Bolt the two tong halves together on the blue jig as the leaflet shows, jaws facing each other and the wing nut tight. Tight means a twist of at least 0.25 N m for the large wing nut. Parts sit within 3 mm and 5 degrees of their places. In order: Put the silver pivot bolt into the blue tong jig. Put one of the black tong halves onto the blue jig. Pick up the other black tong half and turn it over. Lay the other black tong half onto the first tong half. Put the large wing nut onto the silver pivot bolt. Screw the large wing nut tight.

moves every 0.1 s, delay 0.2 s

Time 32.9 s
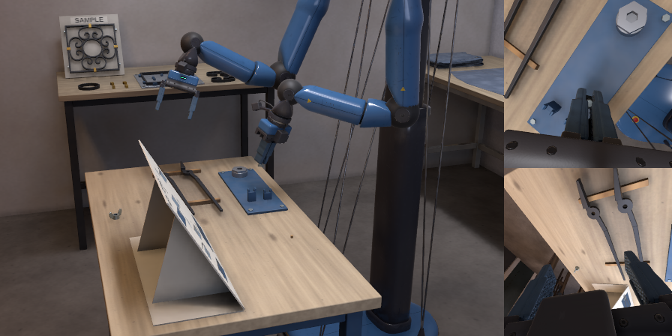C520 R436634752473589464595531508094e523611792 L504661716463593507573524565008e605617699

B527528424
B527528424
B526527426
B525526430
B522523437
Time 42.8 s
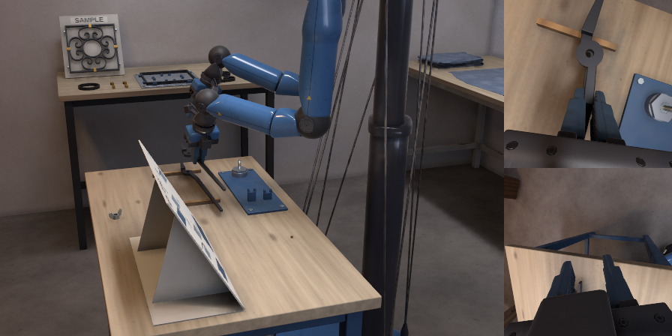C520 R448649798459591506582534547040e548617784 L460665732481590539591500542013e541618677

L549500504
L548501504
L543502504
L536504503
L526505502
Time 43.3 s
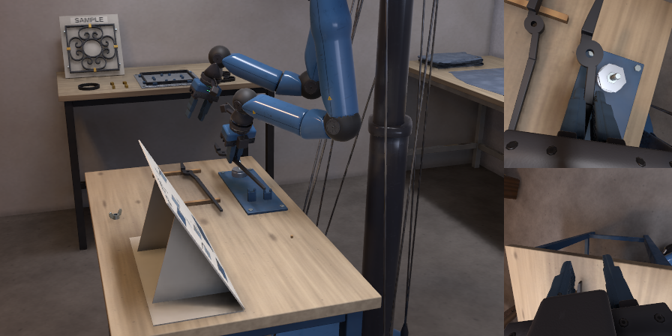C520 R448649798459591506582534547040e548617784 L487666735481590539591500542013e559616664

L516505501
L507504501
L502502501
L501500500
hold
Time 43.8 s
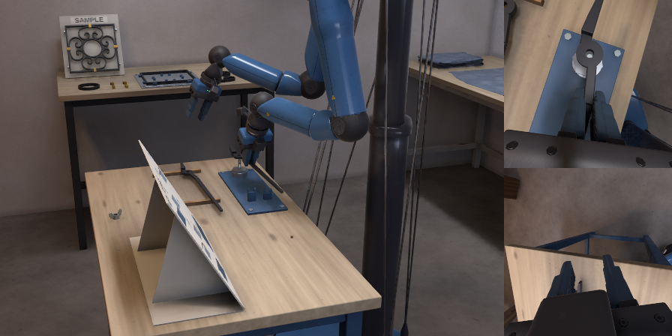C520 R448649798459591506582534547040e548617784 L497669736482590540591500542013e563613655

L500499500
hold
hold
L500501499
L500503499
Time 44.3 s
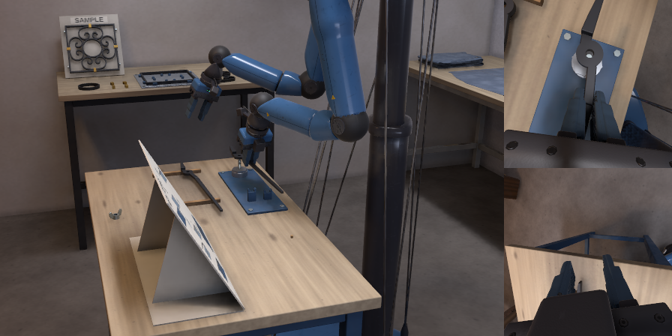C520 R448649798459591506582534547040e548617784 L497669736482590540591500542013e563613655

L500504500
L501504500499501500500
L501504500
L500505500500500500500
L500505500
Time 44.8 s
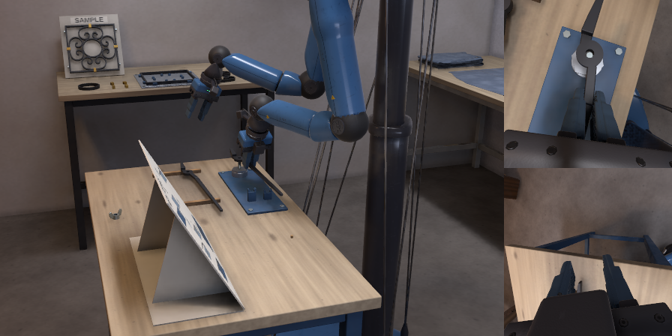C520 R448649798459591506582534547040e548617784 L497671736482590539591500541013e563613655

L500505499
L500504499
L501504500
L501505500
L500505500
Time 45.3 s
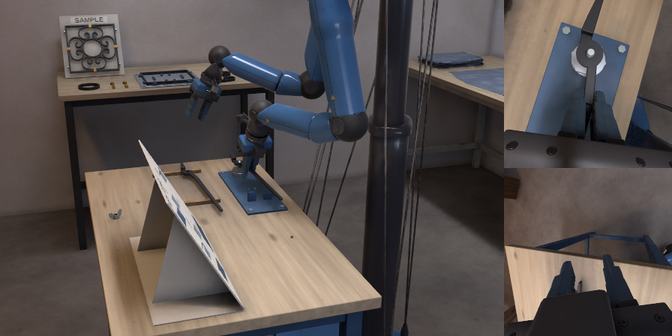C520 R448649798459591506582534547040e548617784 L496674736482590540591500541013e563613656

L500504500
L500504500
L500504499
L500503499
hold
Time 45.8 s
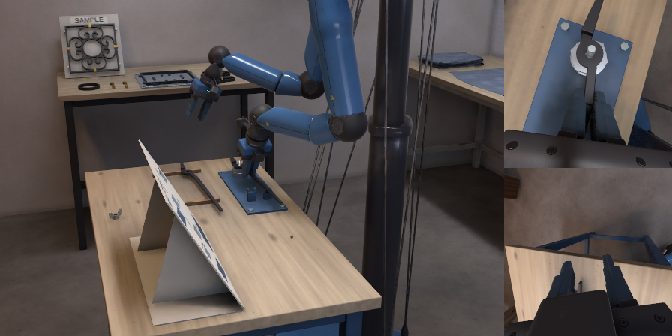C520 R448649798459591506582534547040e548617784 L496678736482590540591500541013e562614656

L501500500
hold
hold
L500501500500500500511
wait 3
L500499500500500500515
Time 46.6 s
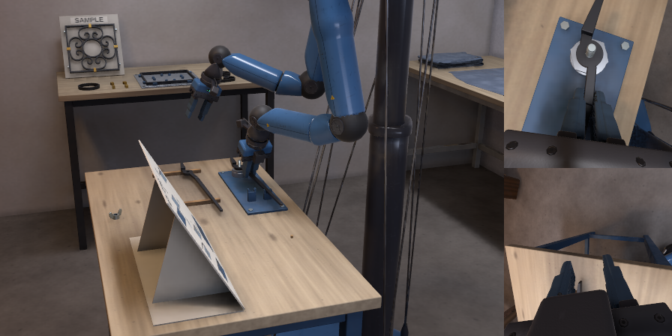C520 R448649798459591506582534547040e548617784 L497678736482590540591500542019e562614656

L501495498
L502490495500500500504
R501500498 L502482491
R501500494499500499500 L501476486
R502502484497500497500 L499471477
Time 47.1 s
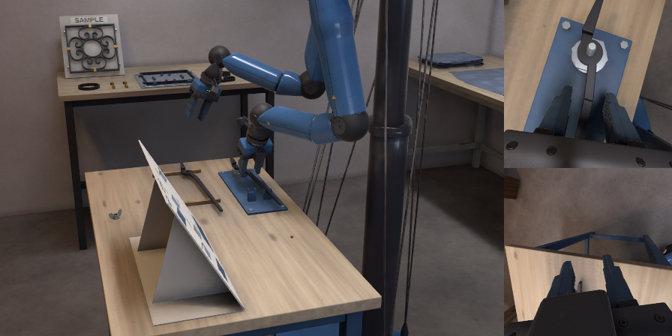C520 R448649798459591506582534547040e548617784 L497675735482590540591500542042e563613655

R503504473496499495500 L496469469
R505506459495498495500 L492469461
R506509449493498495500 L490471457
R506512443493498495500 L489472456
R506514441492499495500 L490474458
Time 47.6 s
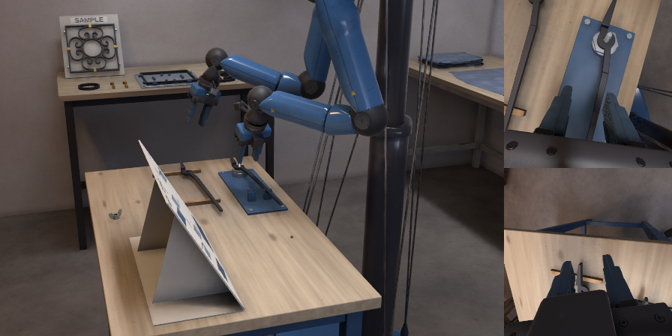C520 R450652783466594499583531546040e547617782 L495659718482590540591500542042e575610657

R507517441490499492500 L491479465
R508520442489500488500 L492485474
R508522442488501483500 L495491484
R509523443486502479500 L497496492
R509521449487503479500
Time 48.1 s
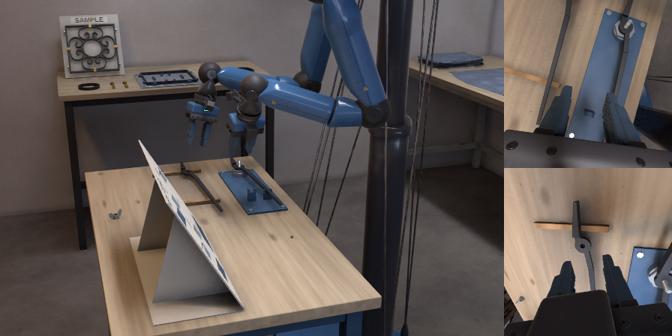C520 R454661751482597482588524542040e544616778 L491647700482590540591500542042e580610674

R508518458489503481500
R506513470492502487500
R503507482495502492500
R502503492
hold
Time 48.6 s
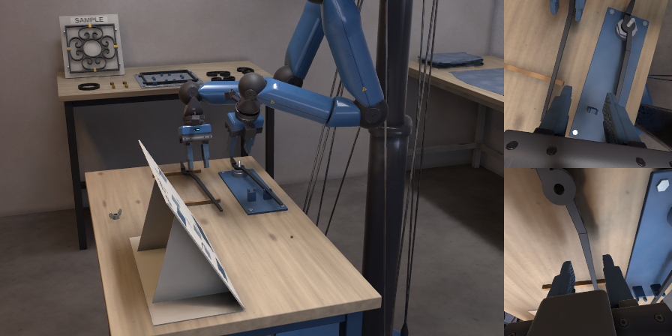C520 R458671728512593465594501535040e528611772 L490647698482590540591500542042e579611676

R500500500
hold
R500501500500500500494
R500504499
R501508498500500500492
R501513497
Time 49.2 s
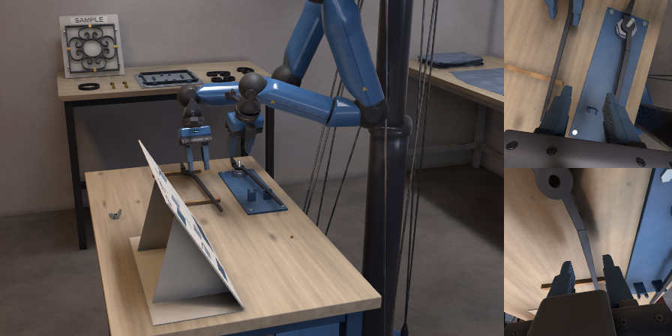C520 R459672727513592463594500535039e527610771 L490647699482590540591500542042e579611676

R501517496500499500500
R501517495
R501515496
R501510498
R500505499
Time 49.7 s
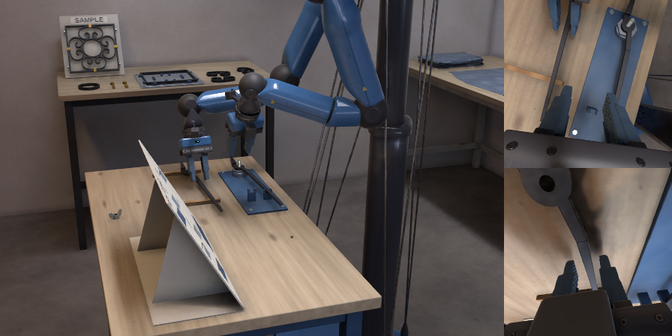C520 R459680725514592464594500535032e525609770 L490647699482590540591500542042e579611676

R500502499
hold
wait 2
R500500502499500500500
R500500504499500500468
L500499500
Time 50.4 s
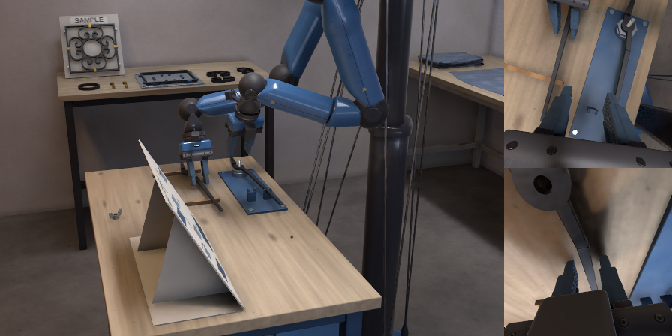C520 R459683724514592464594500535032e525609770 L490647699482590540591500542042e579611676

hold
hold
hold
hold
R500499500
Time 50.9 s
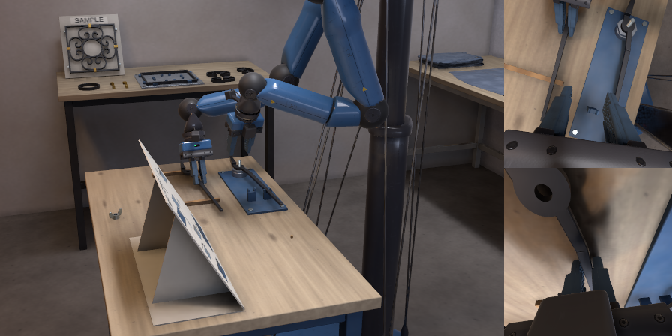C520 R459683725514592463594500535012e525609770 L490647699482590540591500542042e579611676

R500494500
R500488500
R500480500499499501500 L498499501502499499500
R500473501497498501500 L495498504504498498500
R500470502494495504500 L489496510508497495500
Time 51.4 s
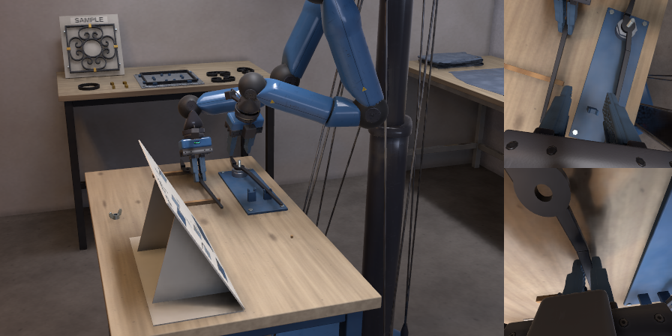C520 R459679725514592463594500535012e526610770 L490647699482590540591500542042e579611676

R500471503490492507500 L483493516512495492500
R500475504485489510500 L476491520516493488500
R499479506481487513500 L470489523520492485500
R499482507479487516500 L467486523523492483500
R500482507479488518500 L467485522524493482500
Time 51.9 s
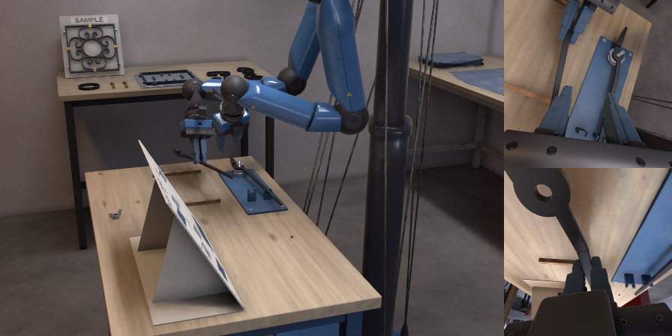C520 R459665727509584447586520547012e531612774 L480643706490581558585476548042e566615677

R501482507479488520500 L467485521524494482500
R501481507479489521500 L467484521524494481500
R500481508480491522500 L467484519523495480500
R500481508481492523500 L468484517523496480500
R500481508481493523500 L472486514520498482500
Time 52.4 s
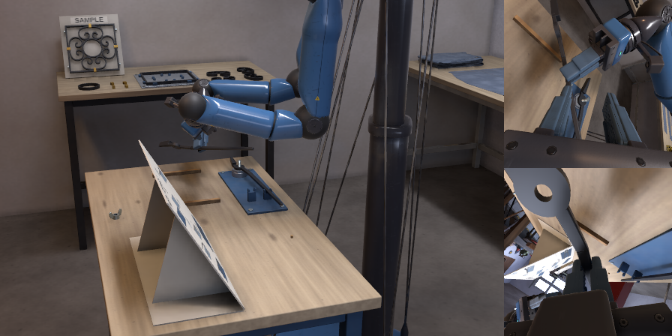C520 R459655731498558418558567546012e539615781 L462635718505548588562429535042e540618675

R501481509481494524500 L477488511517499485500
R501480510481496525500 L483491507512499490500
R501480510481497525500 L490495505508499494500
R502480510482498525500 L497498506504500497500
R502480510482500524500 L501500508
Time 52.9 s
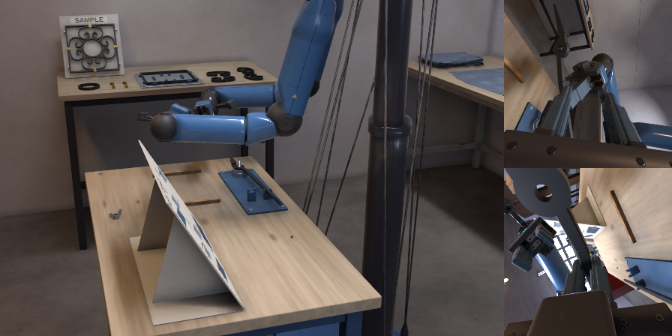C520 R459644736490522403515597520012e543616784 L448629725512516598538408510042e522615674

R501482509484501521500 L503501515501500500500
R500485507487502518500 L504502522
R501489505491502513500 L504503526
R501494504494501508500 L504503525
R501497502 L503502520
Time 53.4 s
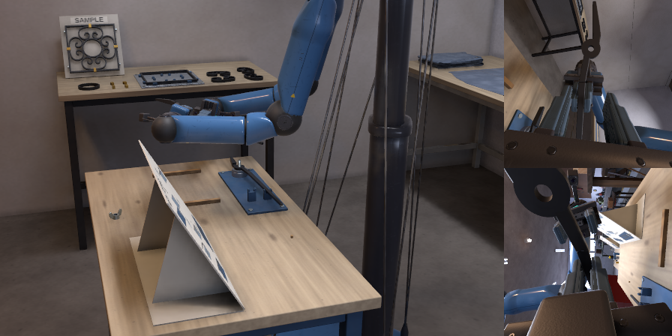C520 R460635741487488402475596492012e542616785 L449630733512512599536407507042e521615675

L502501513
L502501506
L501500501
hold
hold
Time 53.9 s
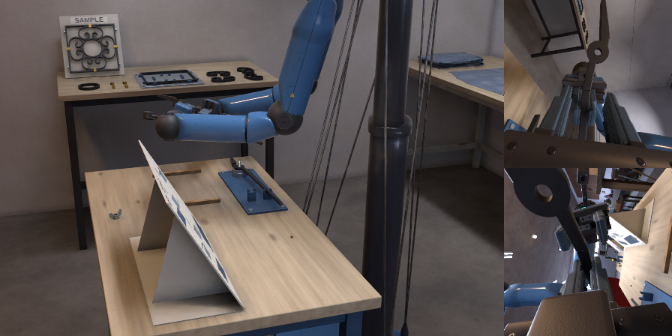C520 R460634741487484402471595488012e541615786 L450631741512512599536407507042e522615677

hold
hold
hold
R501498499
hold
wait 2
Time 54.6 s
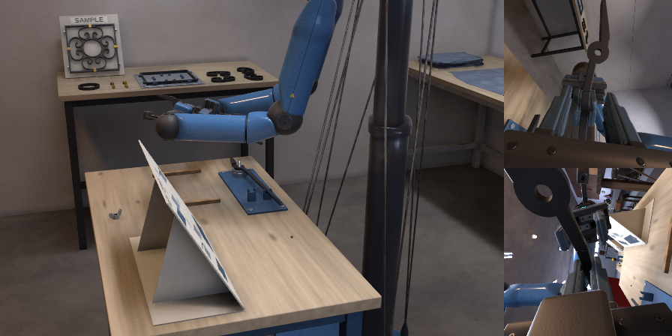C520 R460634741487484402471595489012e541615785 L450631741512512599536407507042e522615677

L501501505500500500488
L502502511501499501500
L504503517
L504503519
L503502515
L501501509
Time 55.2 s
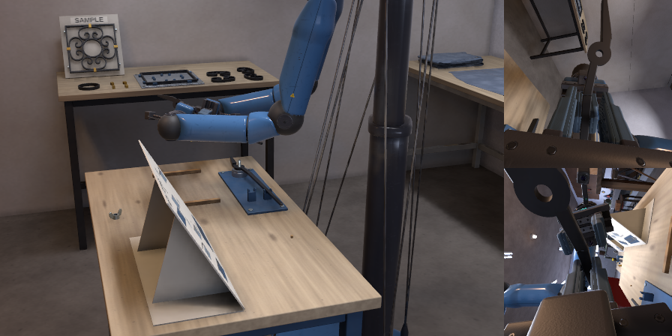C520 R460634741487484402471595489012e542615785 L451632745511511599537407506030e523616678

L501500504
hold
hold
L500500500500499500470
hold
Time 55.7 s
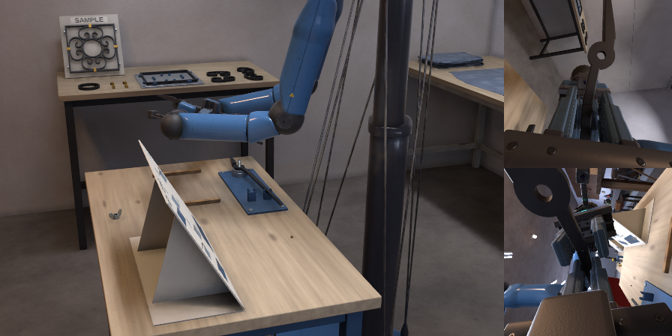C520 R460634741487484402471595489012e542615785 L452632750511511599537407507030e524616679

L500499500500500500500
L500499500
hold
hold
hold
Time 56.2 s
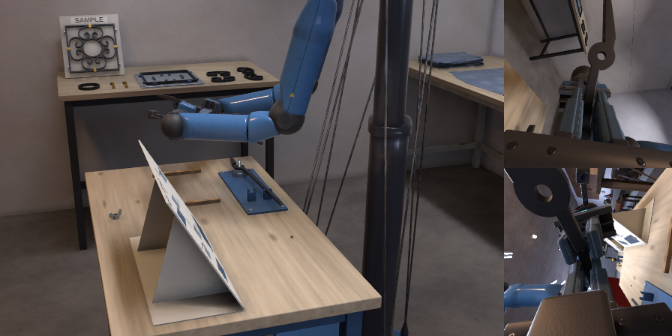C520 R460634741487484402471595489012e542615785 L452632750511511599537407507014e524616679

hold
R501499500500500500528
hold
R500499500
hold
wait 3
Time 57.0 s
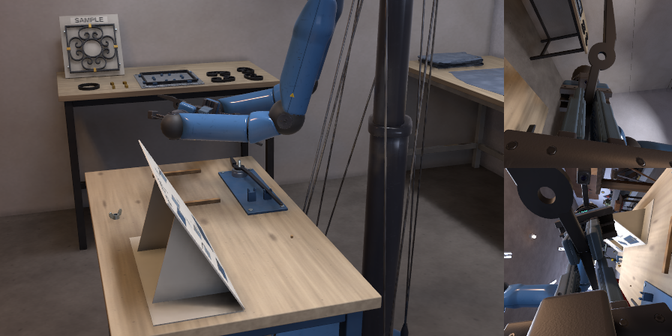C520 R460634741487484402470595489033e542615785 L452633750511512599537407507013e524616679

hold
R501501503
R502502510
R503503519
R503504527502500498500
R502506532506501495500 L501499500
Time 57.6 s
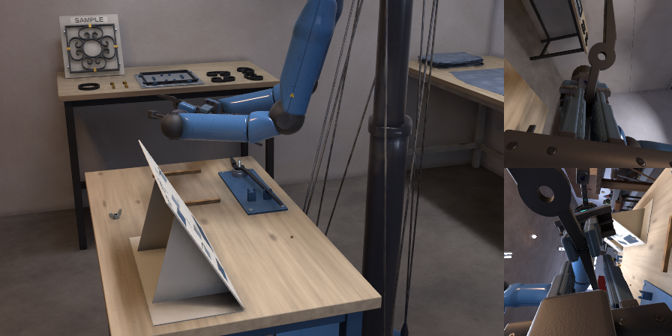C520 R460634743487484402470595489040e541615786 L452632750511511599537407507013e524616679

R501508534511501492500 L502500500499500501500
R499509530516502488500 L505503499497500504500
R495509525520505484500 L508506497494501508500
R494509521523508482500 L513511495489502512500
R493509520524510482500 L518515493485502517500
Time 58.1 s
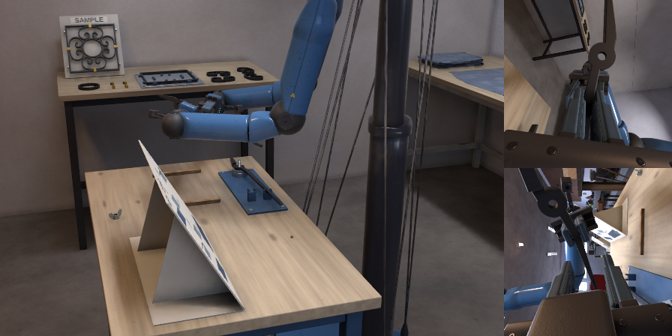C520 R460638760484502401483598505040e542615790 L452633750510514598540409509013e525616679

R493509520523511482500 L520518492483504520500
R493508522523513483500 L521519491481506521500
R492508523523516485500 L522519491480507521500
R492508523522518487500 L522520490480508521500
R493507523522519488500 L522519489480510520500
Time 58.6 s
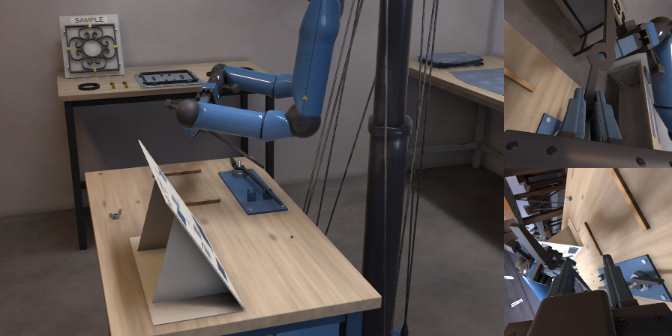C520 R457644772475550417521586546040e545616789 L462642746507545589568432529013e536618677

R493507524522520490500 L522518489479511519500
R493506525521522492500 L522518489479512517500
R493505525521523494500 L522519489480513516500
R493504525520522496500 L523518489482512514500
R494504524519522498500 L524518489485510510500
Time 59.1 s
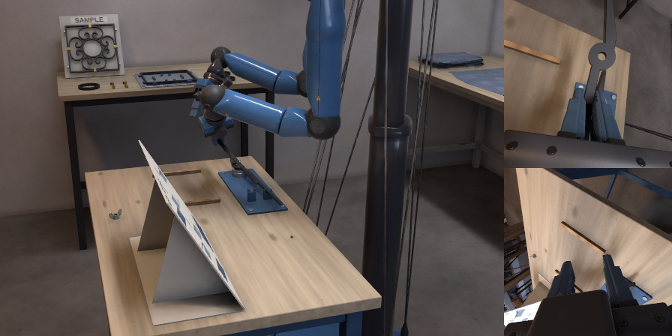C520 R452648785465584458558555561040e547616787 L474653740499577563592476531013e548618674

R495502520516519500500 L523518490489507507500
R496501515512514501500 L522518491493504504500
R498501510508509501500 L518516494497502501500
R499501505504505501500 L512514496
R499500502502502500500 L506510498
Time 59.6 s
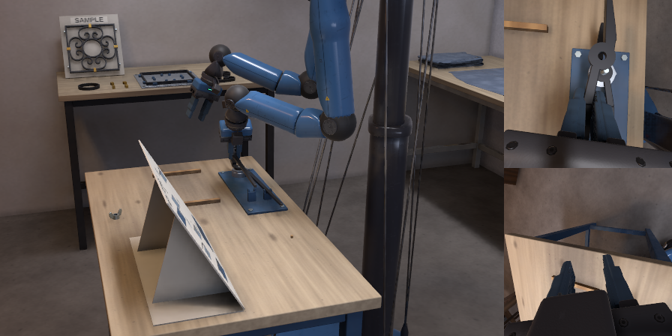C520 R449649797460592500580535549040e548617784 L486664735492590542598500518013e558616666

L503505499
L500501500
hold
hold
hold
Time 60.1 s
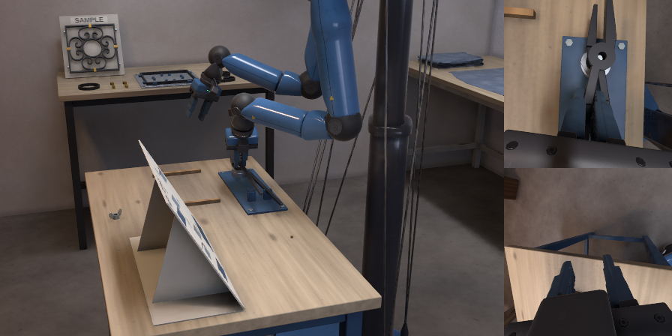C520 R448649798460591506582533547040e548617784 L490669734493591542599500517013e560616664

hold
hold
L501498500
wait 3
L500500500
L500501500
L499502500499501500500
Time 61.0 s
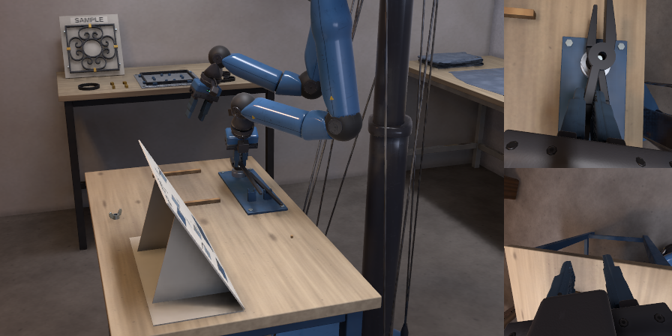C520 R448649798460591506582533547040e548617784 L490669734493591542599500517013e560616664

L500504500
L500505499
L501504499
L501504500
L500504500
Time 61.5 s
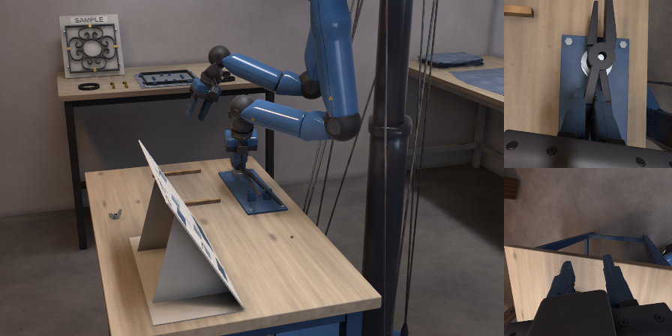C520 R448649798460591506582533547040e548617784 L489671734493591541599500516013e560616665

L500504500
L500504500
L500504499
L500504499
L501504500
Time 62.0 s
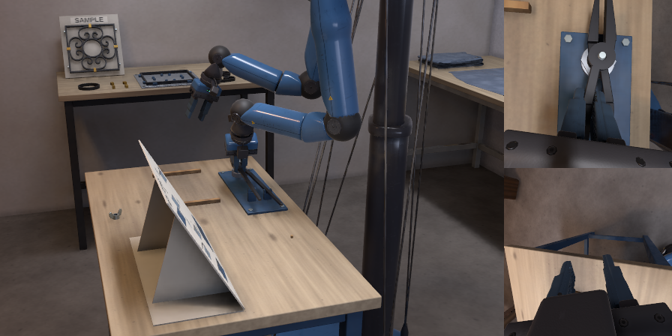C520 R448649798460591506582533547040e548617784 L489674734493591541599500516013e559616665

L501503500
L500502500
hold
hold
hold
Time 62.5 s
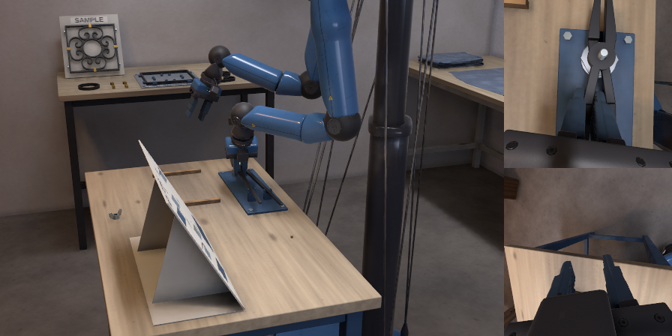C520 R448649798460591506582533547040e548617784 L489676734493591542599500517013e559616665

hold
L500500499
L500501499
hold
hold
L500500499499500500510
L500500499499500500509
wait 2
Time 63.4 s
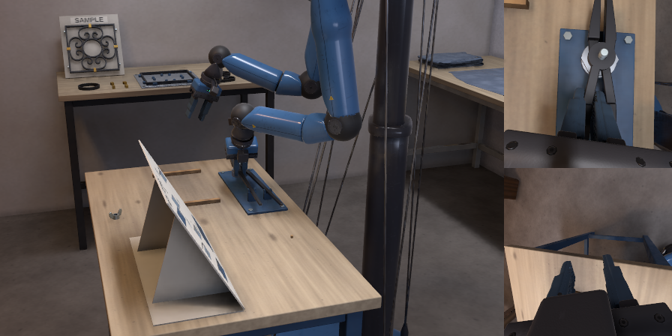C520 R449649798460591506582533547040e548617784 L489676734492590542599500517013e560616664

hold
L500495499
L500489497500500500510
L498483492499499499500
L493480488498497499520
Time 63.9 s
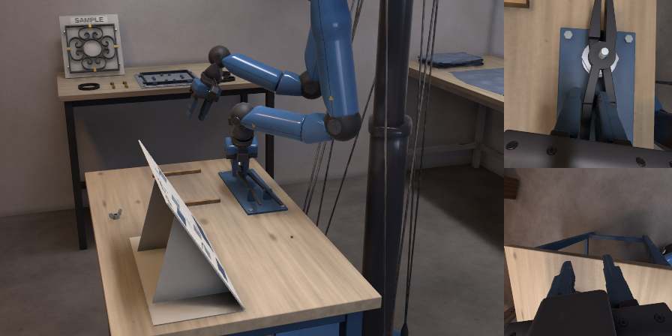C520 R448649798460591506582533547040e548617784 L489676733493591541599500517022e560616665

L482480481497494500500
L471483474494492501511
L460489468491489503500
R500500500 L452495465490487506510
L448499462490486509500
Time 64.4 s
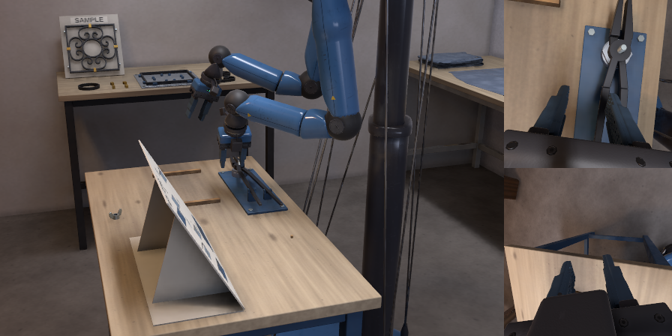C520 R449649798460591506582533547040e548617784 L482666724490593536597501525053e559616668

L447500461490486511500
L447500462492486510500
L447502462494485507500
L448504462497485503500
L450506463500486498500
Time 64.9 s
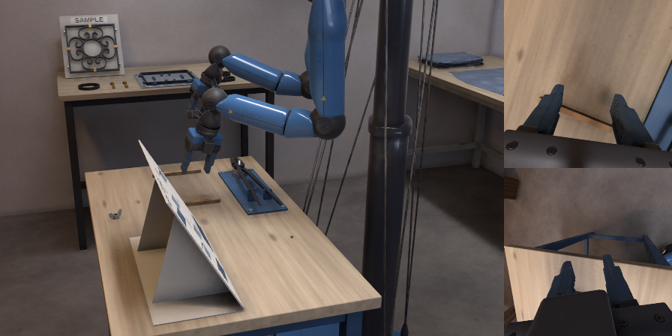C520 R449649798460591506582533547040e549617784 L454664704469594515586521547063e549618674

L452508464501487492500
L453509465501488488500
L455509466500489485500
L458510467498491484500
L463509470497493487500
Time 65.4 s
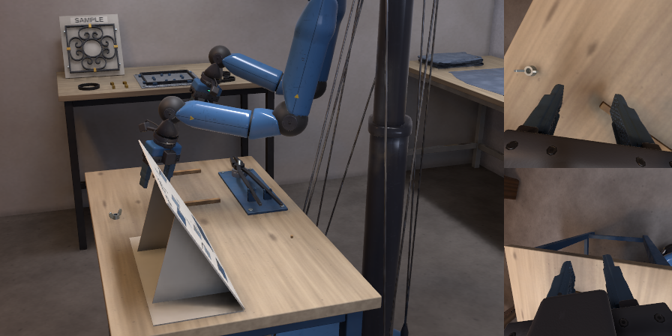C520 R449649798460591506582533547040e549617784 L427668684475597507573514567063e522615677

L468507474497494489500
L476505481498495492500
L483503486498497496500
L491502492498499499500
L497500497499500500500
